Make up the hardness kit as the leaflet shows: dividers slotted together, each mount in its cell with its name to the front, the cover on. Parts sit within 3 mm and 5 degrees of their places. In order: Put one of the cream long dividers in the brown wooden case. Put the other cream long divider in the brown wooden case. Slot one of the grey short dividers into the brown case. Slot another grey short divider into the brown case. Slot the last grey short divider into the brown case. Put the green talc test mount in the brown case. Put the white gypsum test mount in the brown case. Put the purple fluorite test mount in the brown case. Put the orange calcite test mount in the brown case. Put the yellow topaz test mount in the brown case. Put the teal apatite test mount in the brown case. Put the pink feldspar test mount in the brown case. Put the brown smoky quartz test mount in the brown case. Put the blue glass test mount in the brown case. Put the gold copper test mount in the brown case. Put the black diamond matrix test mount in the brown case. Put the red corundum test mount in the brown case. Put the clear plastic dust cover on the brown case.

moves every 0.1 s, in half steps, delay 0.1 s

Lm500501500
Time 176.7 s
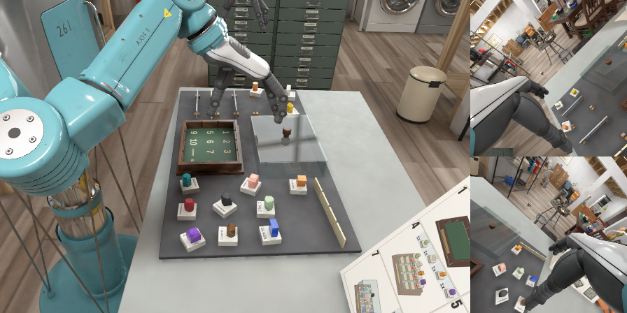C538 R507581384500600500600500498096t515488623i521606624m504606625e446562328 L505580501500600500400500502096t515512623i521394624m504394625e436569547

L500498500t500494501i500506501m500506500
L500494500t500489501i500511501m500512500
L500494500t500489501i500512501m500512500
Lt500488500i500512500m500512500
Lt500488500i500511500m500512500
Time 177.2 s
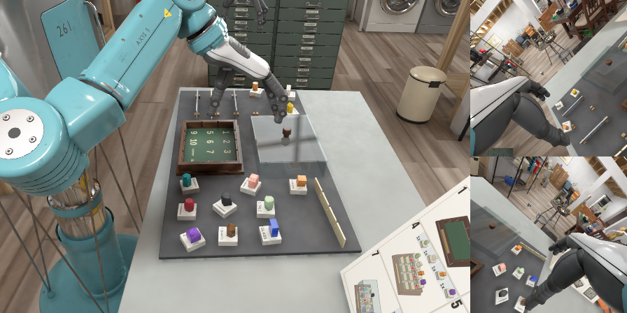C538 R507581384500600500600500498096t515488623i521606624m504606625e446562328 L505580501500600500400500502080t515501624i521406626m504406625e437569547

Lt500488500i500511500m500512500
Lt500488500i500511500m500512500
Lt500489500i500511500m500512500
R500494500e499504504 L500494500t500490500i500512500m500512500
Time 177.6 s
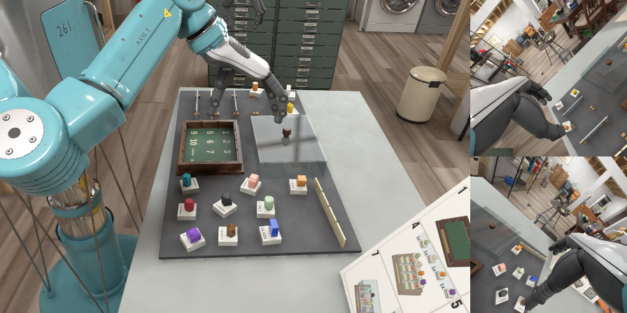C538 R507581384500600500600500498096t515488623i521606624m504606625e446562328 L505580501500600500400500502051t515487624i521420626m504421625e437569547

R500480500e497504516 L500480500t500491500i500513500m500512500e500484497
R500466500e493498523 L500464500t500491500i500513500m500512500e498472493
R499460502e492492528 L500460500t500490500i500506500m500505500e495464493
R498466499e492494525 L500466500t500490500i500505500m500506500e497468495
